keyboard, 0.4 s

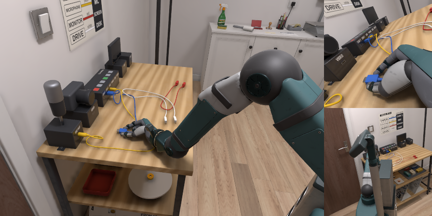R -116 515 611, -93 36 11, 11 -1 99, 9, tips 16 29 124, 15 61 126, 6 44 67. Base. Camera 525, 3 55 83, 100 -5 0

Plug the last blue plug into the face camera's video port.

> a3 r39 w6 x8 thumb -1 4 -1 index 1 -4 -1 middle 0 0 -2
